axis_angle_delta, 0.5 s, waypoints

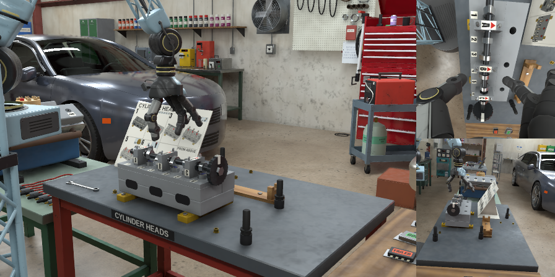R 414 -332 246, 0 0 -100, 97 -26 1, 77, tips 0 -53 176, 30 125 157, 0 48 178, -30 123 158. Camera -809 -1011 524, 89 39 -21, 40 -92 0

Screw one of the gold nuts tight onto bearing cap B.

position: 0.0 0.0 0.0; gripper: 14.9; thumb: 0.0 -3.7 0.1; index: 0.0 0.1 0.0; middle: 0.0 4.0 0.2; ring: 0.0 0.2 -0.1
